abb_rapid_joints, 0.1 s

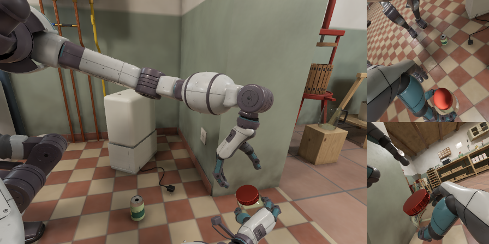R joints 85 40 -68 65 40 27 72, 948 -186 264, 37 84 -38, 88 -20 42, 81, tips 21 7 153, 30 108 155, 6 109 154. L joints 117 0 -73 61 76 -97 -128, 879 -177 420, 42 -13 -90, 90 -5 43, 100, tips 21 2 154, 30 -118 154, 6 -118 154. Torso joints 8. Camera 558 -639 799, 23 90 -36, 97 -24 3
T_ROB_R: MoveAbsJ [84.6,40.0,-68.1,65.1,40.4,27.3,71.5], vmax, fine, tool0;
T_ROB_R: g_MoveTo 80.9;
T_ROB_R: Set_thumb [21.3,7.5,153.3];
T_ROB_R: Set_index [29.7,108.3,154.5];
T_ROB_R: Set_middle [5.7,109.3,154.4];
T_ROB_L: MoveAbsJ [116.7,0.1,-72.6,61.2,76.1,-97.0,-128.4], vmax, fine, tool0;
T_ROB_L: g_MoveTo 99.6;
T_ROB_L: Set_thumb [21.3,1.8,153.5];
T_ROB_L: Set_index [29.7,-118.1,154.5];
T_ROB_L: Set_middle [5.9,-118.3,154.4];
Set_torso [8.3];

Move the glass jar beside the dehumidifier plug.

T_ROB_R: MoveAbsJ [85.6,40.8,-69.3,65.0,40.9,27.8,72.2], vmax, fine, tool0;
T_ROB_R: g_MoveTo 66.0;
T_ROB_R: Set_thumb [24.6,54.0,145.2];
T_ROB_R: Set_index [28.8,77.3,151.5];
T_ROB_R: Set_middle [6.5,91.3,152.2];
T_ROB_L: MoveAbsJ [122.4,-3.0,-84.5,59.6,75.8,-100.8,-145.1], vmax, fine, tool0;
T_ROB_L: g_MoveTo 99.8;
T_ROB_L: Set_thumb [21.4,2.1,153.5];
T_ROB_L: Set_middle [5.9,-118.5,154.4];
